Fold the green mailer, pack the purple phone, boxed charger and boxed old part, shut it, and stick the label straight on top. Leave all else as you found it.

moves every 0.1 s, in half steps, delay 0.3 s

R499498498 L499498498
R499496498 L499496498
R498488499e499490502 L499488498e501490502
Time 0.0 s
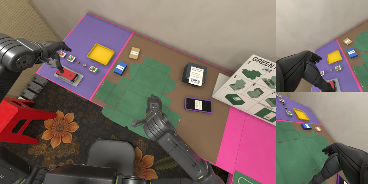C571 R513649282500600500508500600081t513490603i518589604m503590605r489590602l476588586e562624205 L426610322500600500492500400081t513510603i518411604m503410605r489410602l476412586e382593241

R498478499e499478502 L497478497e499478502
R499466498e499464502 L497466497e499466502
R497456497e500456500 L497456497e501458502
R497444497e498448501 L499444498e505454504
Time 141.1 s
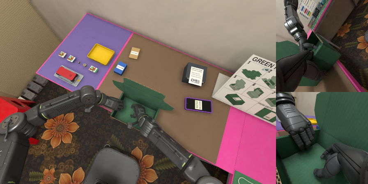C571 R491684284456590502504500600022t513516604i513563605m505536562r491533555l482533550e555614208 L470681291517596520410507543012t513466603i518442605m503441605r490441602l477439592e378635258

Lt500501500m500506500l500505500
Lt500499499i500504499m500501499r500499500
Lt501487496i499510498m501504498r500501500l501502500
Lt503477490i499516496m501506497r500502500l501503499
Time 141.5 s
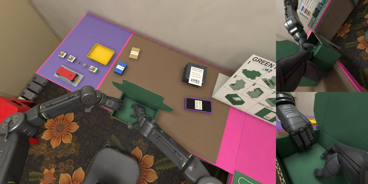C571 R491684284456590502504500600022t513516604i513563606m505536562r491533555l482533550e555615207 L470682290517596520410507544013t513470604i518444606m503445606r490443602l477444592e378635258

Lt503474487i499518494m501508497r500503499
Lt503478488i499517493m500508497r500503499
Li499518493
Lm500508497
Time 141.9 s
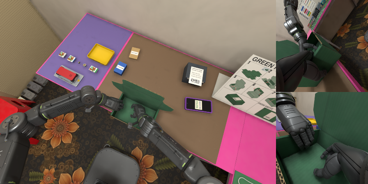C571 R491684284456590502504500600022t513516604i513563606m505536562r491533555l482533550e555615207 L470682290517596520410507544004t513463602i518447606m504446605r490444602l477446592e378635258

L498500501
L498500501499500498500
Ri499502500
L498498501499500498500
hold
L498498501499500498500
hold
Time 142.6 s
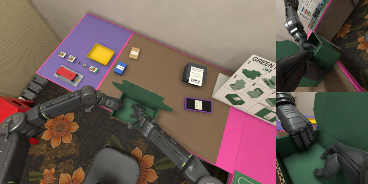C571 R491684284456590502504500600022t513516604i513563606m505536562r491533555l482533550e555615207 L470682290518596520410507544004t513463602i518447605m504447605r490445601l477446592e378636258

L498498501499500498500
hold
L498498499501500498500
hold
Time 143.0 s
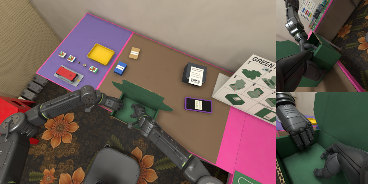C571 R491684284456590502504500600022t513516604i513563605m505536562r491533555l482533550e555614208 L470682290519596519411509544004t513463602i519447605m504447605r490445601l477446592e378636258

hold
R502498499500502500500t493497500i500504500
R507478498500504500500 L498500499501498502500
R509458498500506500500t493496500i499504500
R509444496502506501500t500498500i501500500 L499500498
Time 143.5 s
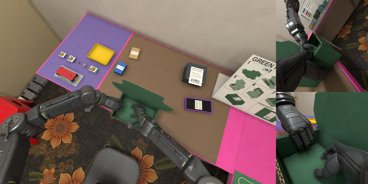C571 R491684284456590502504500600022t513515604i512563605m505536562r491533555l482533550e555614208 L470682290520596519411510545004t513464602i519448605m504447605r490445601l477446592e378636258

R512438493t505500500i500499500 Lt502480489l500502500
R514438487500504500500
R520426483t504501500i500499500e523446479
R522418475e524440474 Le503496503
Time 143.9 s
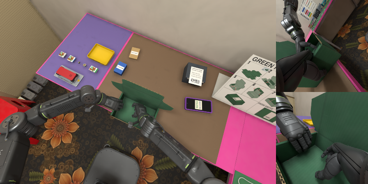C571 R493679284456590503506500600027t507513605i512567605m505536562r491533555l482533550e557612206 L470682291519596520411509544004t514463602i519448605m504447605r490445601l477446592e378636258

R524416474e523438469
R525422470501498498500 L500500500
R541444460503492490500 L504500507
R562466445505486483500 L508500515
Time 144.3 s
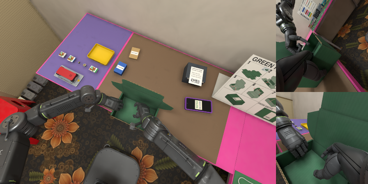C571 R496667282456590504509500600026t512513605i513566605m505536562r491533555l482533550e561603202 L470682291519596520411509544004t513464602i519448605m504447605r490446601l477446592e378636258

R580480432505480476500 L513500520
R591484422506476473500e541472410 L512500522
R595486417506474471500e540474397 L512500522
R597484416508474471500 L512500522500502500500
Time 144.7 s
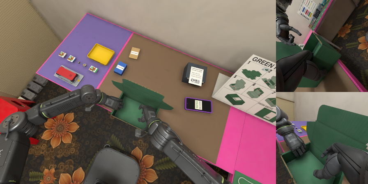C571 R504654275461592505505497600026t512513605i513566605m505536562r491533555l482533550e567595193 L470682292519596519411509544004t513464602i519448605m504447605r490446601l477446592e379635259

R597484418506476471500 L512502522
R594484419506476471500 L512502522
R584486426506478473500 L512502522
R572490438505480476500 L510500522
